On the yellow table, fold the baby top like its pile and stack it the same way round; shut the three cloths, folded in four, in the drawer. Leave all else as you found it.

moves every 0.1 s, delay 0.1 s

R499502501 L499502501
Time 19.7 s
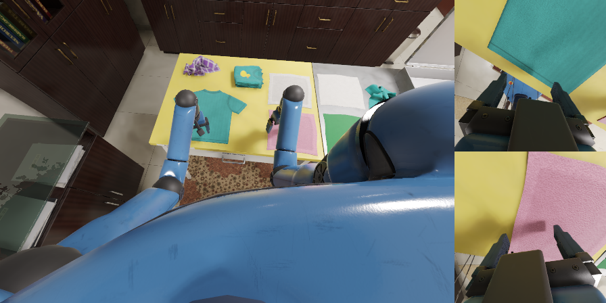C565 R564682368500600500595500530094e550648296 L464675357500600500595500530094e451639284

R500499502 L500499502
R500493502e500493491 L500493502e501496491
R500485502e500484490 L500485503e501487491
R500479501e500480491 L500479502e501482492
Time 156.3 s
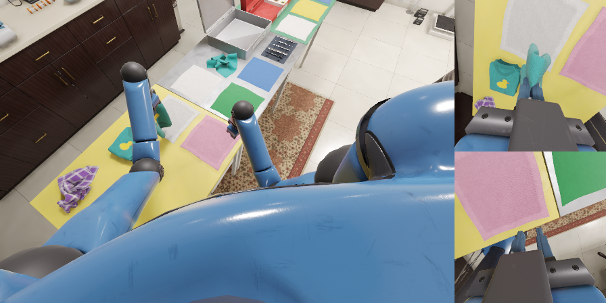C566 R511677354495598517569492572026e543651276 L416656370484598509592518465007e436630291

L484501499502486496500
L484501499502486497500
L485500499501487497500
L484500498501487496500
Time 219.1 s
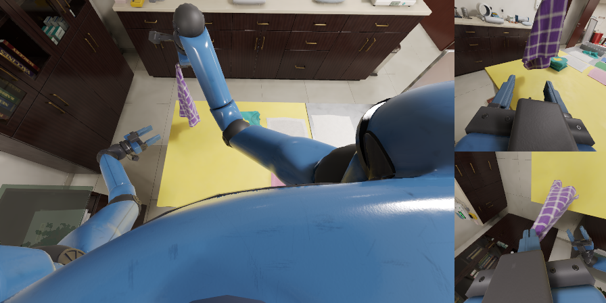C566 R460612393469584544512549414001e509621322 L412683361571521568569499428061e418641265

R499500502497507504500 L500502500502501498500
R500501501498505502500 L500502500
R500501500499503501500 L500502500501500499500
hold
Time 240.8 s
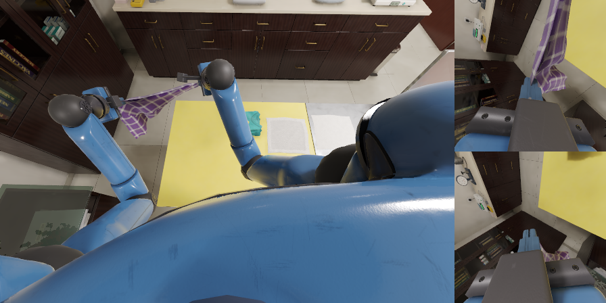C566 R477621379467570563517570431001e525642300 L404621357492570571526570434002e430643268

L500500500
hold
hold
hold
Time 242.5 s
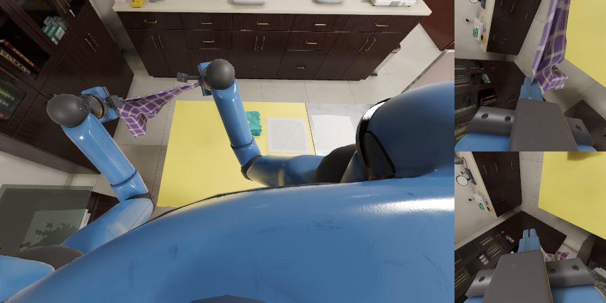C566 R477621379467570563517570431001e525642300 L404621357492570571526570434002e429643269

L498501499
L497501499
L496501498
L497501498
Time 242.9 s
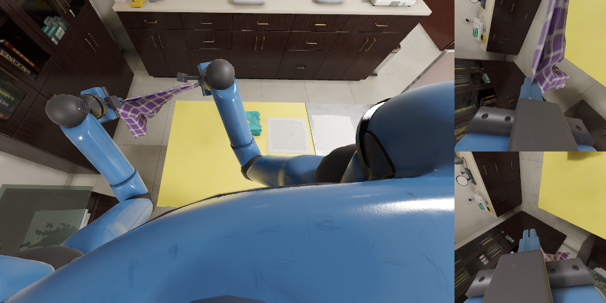C566 R477621379467570563517570431001e525642300 L403621356492570571526570434002e429643268

hold
hold
L500501500
hold
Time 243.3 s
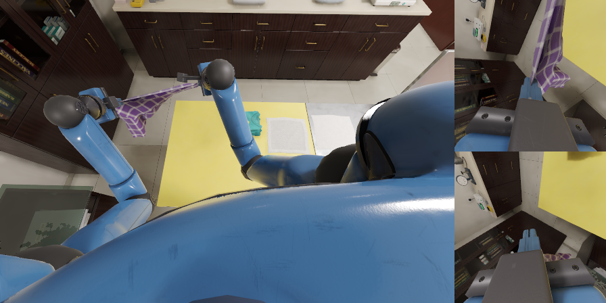C566 R477621379467570563517570431001e525642300 L403621356492570571526570434002e429643268

hold
hold
hold
hold
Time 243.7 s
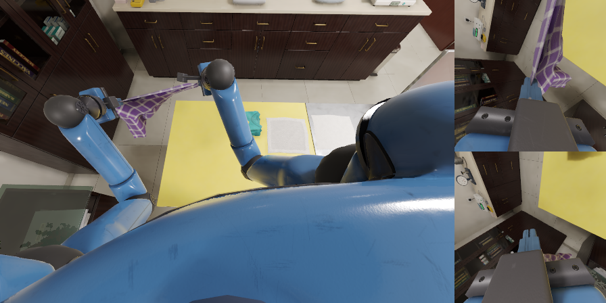C566 R477621379467570563517570431001e525642300 L402621356492570571526570434002e429643268

hold
hold
R497498499501501500500 L502506499500500499500
R493494498 L504512499501499496500
R489490496502502500500 L506518498502499493500
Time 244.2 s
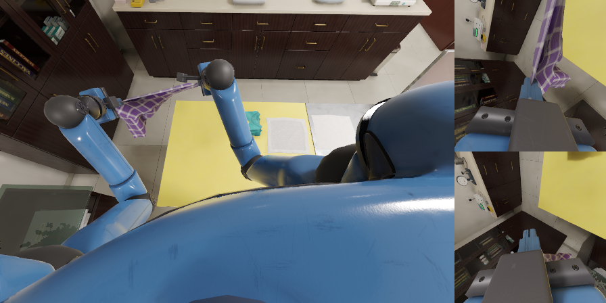C566 R476620379468570564516570431001e524642300 L403622356492570571527570434002e429643268

R487488496503502500500 L507523497503499492500
R487488496504502500500 L509525497503499491500
R488489496503503500500 L510526497502499490500
R490491496502502500500 L510526498501500489500
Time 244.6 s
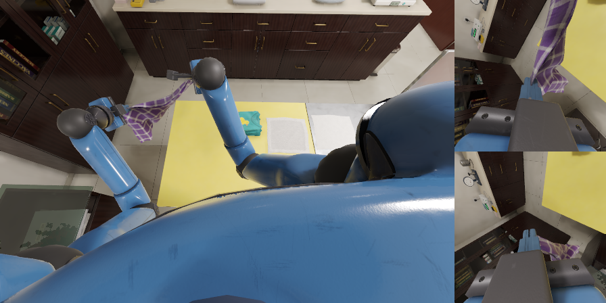C566 R471615378469567567514573433001e520640300 L406631355499568573536569437002e432647260

R491493497 L510525499500501488500
R491495498500501501500 L510524499500501487500
R492496498 L510524499499501487500
R492496498 L510524498499501488500
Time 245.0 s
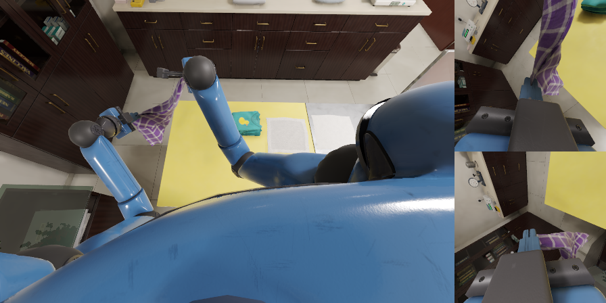C566 R467611376471566569512574434001e516638301 L410641354511567574548561437002e434649253

R493496497 L511524498499502488500
R494496497500501501500 L511523498500502487500
R495497498 L511522499500501487500
R495498499 L510522499499501488500
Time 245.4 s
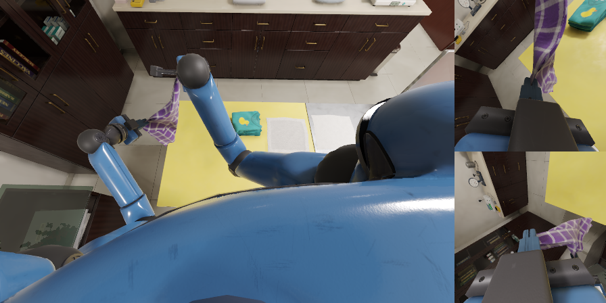C566 R464609375471566569511574434001e513637302 L415651354526564572557551435002e436650249

R496499499 L510520500499501489500
R498500499 L508515500499501491500
R499501499500500501500 L506511500500501494500
L503506500500501497500
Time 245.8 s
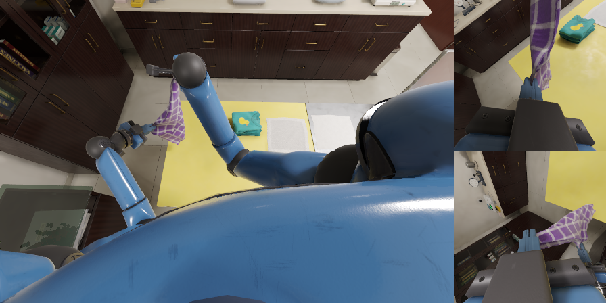C566 R462608375471566569511574434001e512636302 L419659354537560571564539434002e437650247

hold
hold
hold
hold
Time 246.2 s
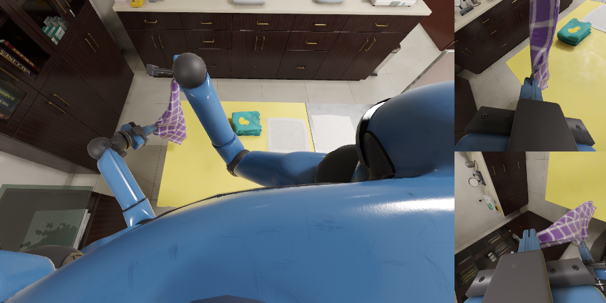C566 R462608375470566569510574434001e512636302 L420661354539559571564538433002e437650247

L500501499500500500510
L500501499500500500507
L500502500500500500523
L499502499
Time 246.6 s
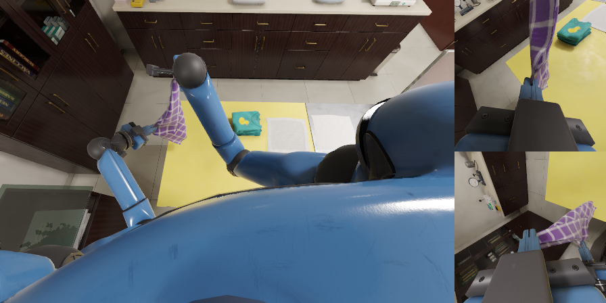C566 R462608375470566569510574434001e512636302 L420661354539559571564538433011e437650247

L499503498500500499528
L498504498500500498500
L498506497500500496517
L496511495500501491500
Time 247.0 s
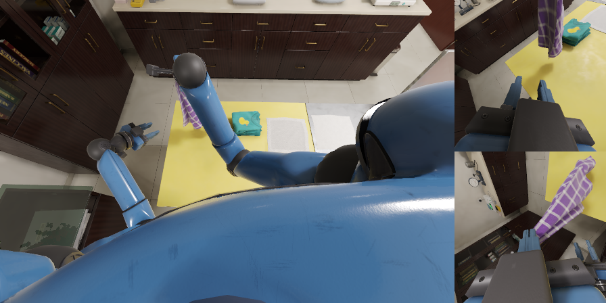C566 R462608375470566569510574434001e512636302 L419662353540558571565537433041e437650246

L495516494499501486503
L493520494499501485500
L493523493500501486500
L494521493500501488500
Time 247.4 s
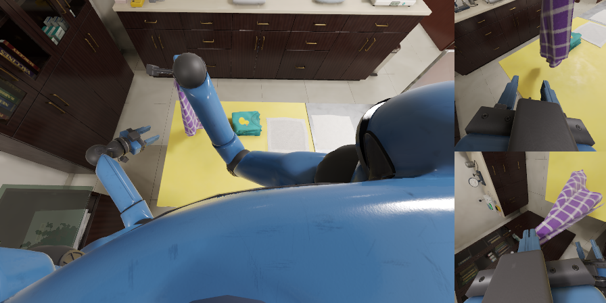C566 R462608375470566569510574434001e512636302 L417668351551551569569524432048e435650247

L495516495500501492500
R501500500500501500500 L497509497500501496500
L500504499500500499503
R500501500500500500500
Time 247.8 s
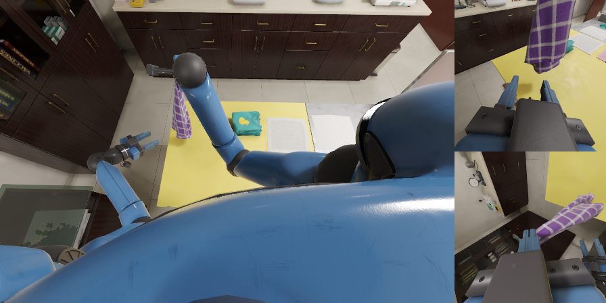C566 R462608375471566569510574433001e512636302 L415674349558543569571515431048e433650248

hold
hold
hold
hold
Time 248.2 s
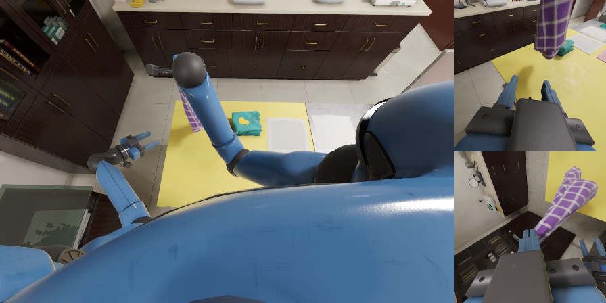C566 R462608375471566569510574433001e512636302 L415675349558544569571515431051e433650247

hold
hold
hold
hold
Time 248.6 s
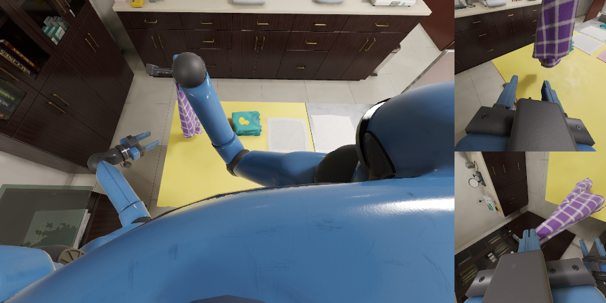C566 R462608375471566569510574433001e512636302 L415675349558544569571515431051e433650247

hold
hold
hold
hold
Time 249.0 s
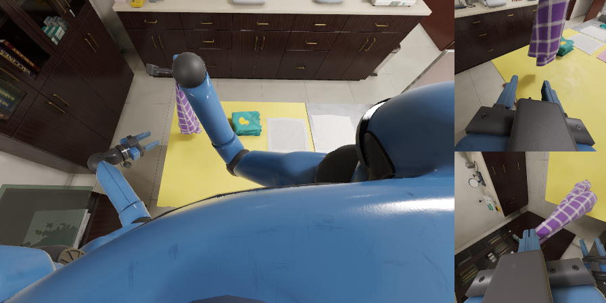C566 R462608375471566569510574433001e512636302 L415675349558544569571515431051e433650247

hold
hold
hold
hold
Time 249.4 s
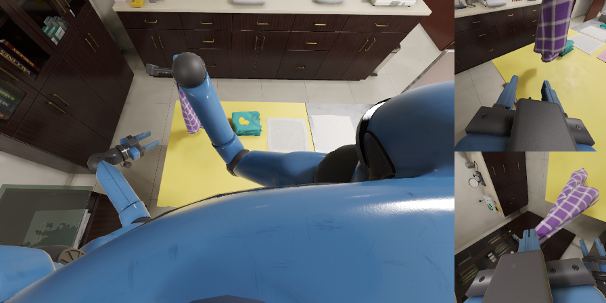C566 R462608375471566569510574433001e512636302 L415675349558544569571515431051e433650247

hold
hold
hold
hold
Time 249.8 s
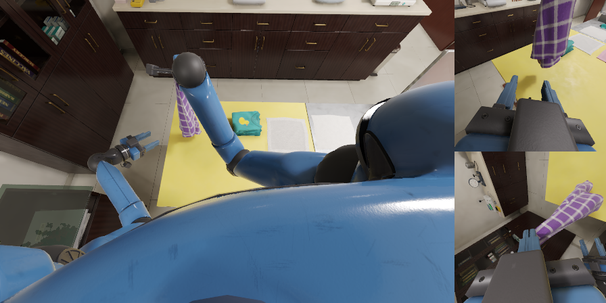C566 R462608375471566569510574433001e512636302 L415675349558544569571515431051e433650247

hold
hold
hold
hold
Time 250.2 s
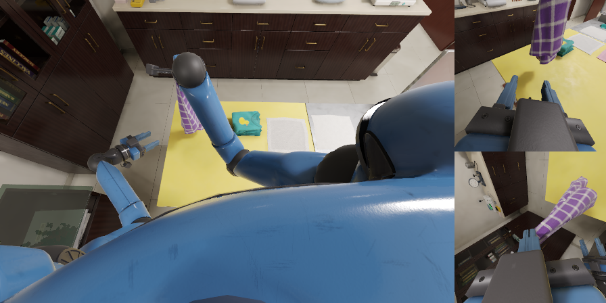C566 R462608375471566569510574433001e512636302 L415675349558544569571515431051e433650247

hold
hold
hold
hold
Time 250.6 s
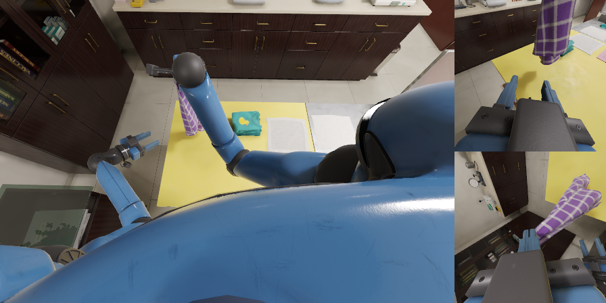C566 R462608375471566569510574433001e512636302 L415675349558544569571515431051e433650247

hold
hold
hold
hold
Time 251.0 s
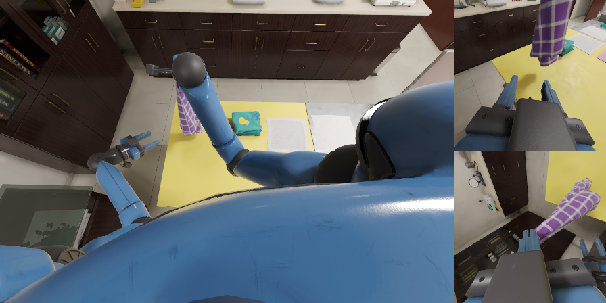C566 R462608375471566569510574433001e512636302 L415675349558544569571515431051e433650247

hold
hold
hold
hold
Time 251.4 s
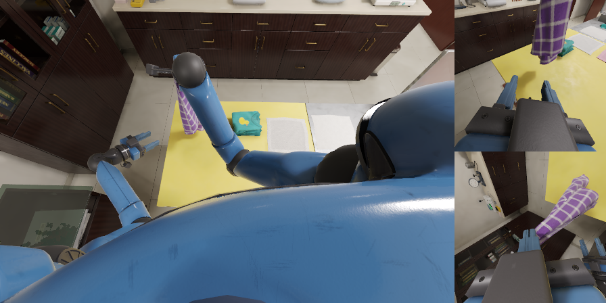C566 R462608375471566569510574433001e512636302 L415675349558544569571515431051e433650247

hold
hold
hold
hold
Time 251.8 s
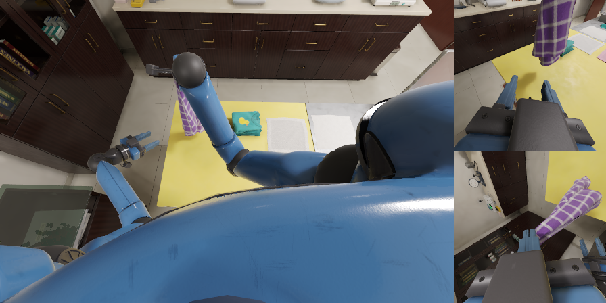C566 R462608375471566569510574433001e512636302 L415675349558544569571515431051e433650247

hold
hold
hold
hold
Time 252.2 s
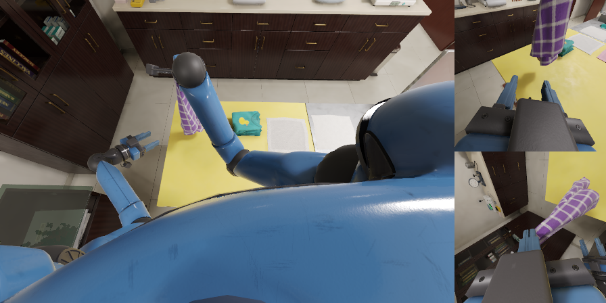C566 R462608375471566569510574433001e512636302 L415675349558544569571515431051e433650247

hold
hold
hold
hold
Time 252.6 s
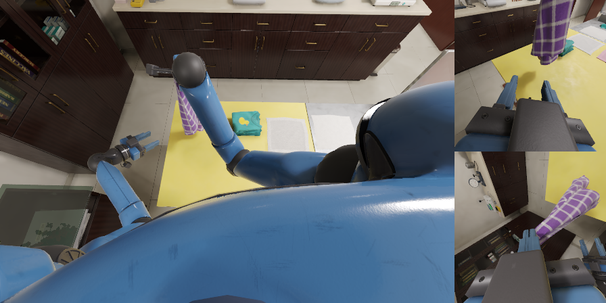C566 R462608375471566569510574433001e512636302 L415675349558544569571515431051e433650247

hold
hold
hold
hold
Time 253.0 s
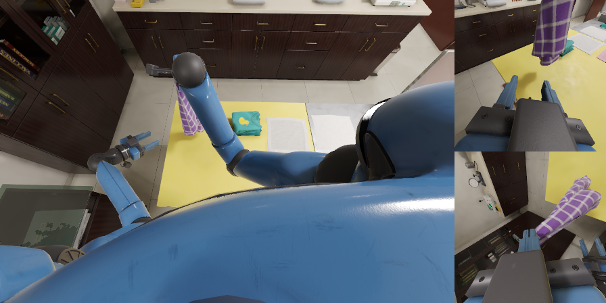C566 R462608375471566569510574433001e512636302 L415675349558544569571515431051e433650247

hold
hold
hold
hold
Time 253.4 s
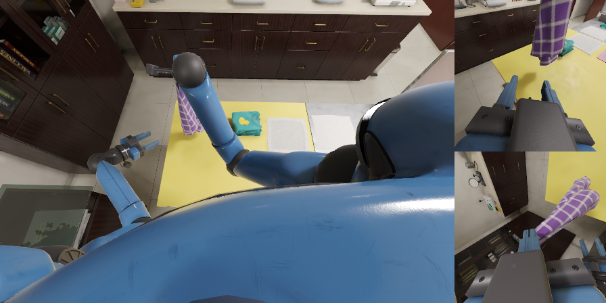C566 R462608375471566569510574433001e512636302 L415675349558544569571515431051e433650247

hold
hold
hold
hold
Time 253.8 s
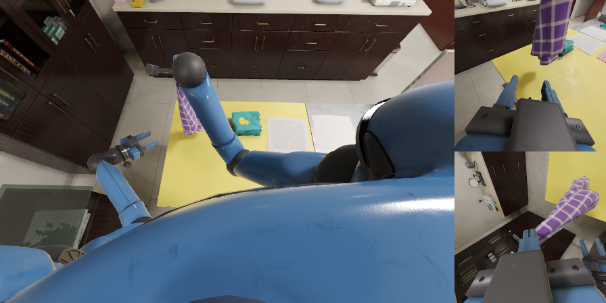C566 R462608375471566569510574433001e512636302 L415675349558544569571515431051e433650247

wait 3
R501501500501499497500
R502501501502498494500
R503501502504498491500
R504501503505497489500
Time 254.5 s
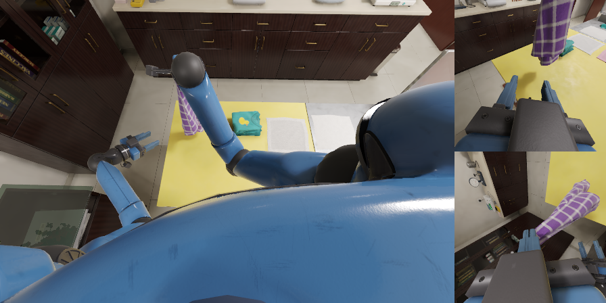C566 R462608375473567569514574434001e511636302 L415675349558544569571515431051e433650247

R504501504505496488500
R504501504505496487500
R505501503505496486500
R505501503506496486500
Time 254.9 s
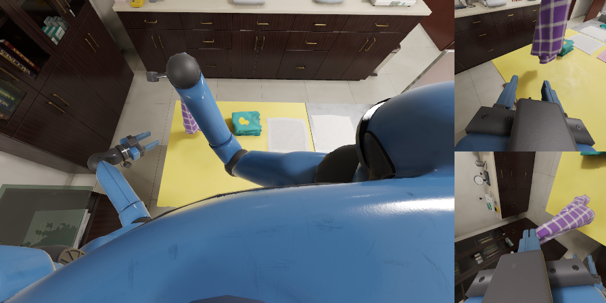C566 R464608377481566573531574441001e510635302 L415675349558544569571515431051e433650247

R505501503506496486500
R505502503505496486500
R505502503505496486500
R505502503506496487500
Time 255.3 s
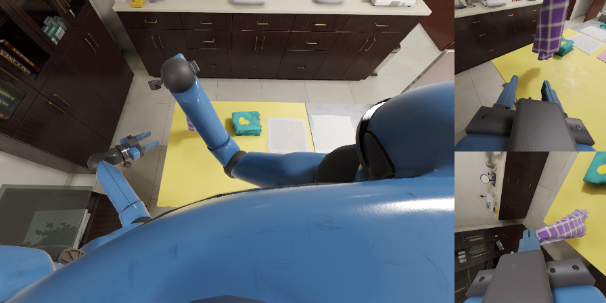C566 R466608378490563577550570449001e509636300 L415675349558544569571515431051e433650247

R505501503506496487500
R505501503505496486500
R504501503503496486500
R504501502502496485500
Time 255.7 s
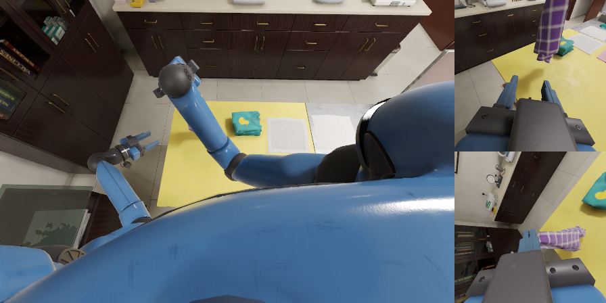C566 R468609380498558582567561458001e510637298 L415675349558544569571515431051e433650247

R504501502502496485500
R505502503502497485500
R505502503501497485500
R505501502501496486500
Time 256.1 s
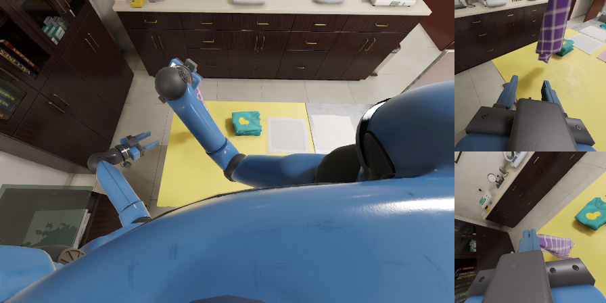C566 R470609381506555583582545464001e509637298 L415675349558544569571515431051e433650247

R505501502502496486500
R505501502502497485500
R504502502501497485500
R504502502501496485500
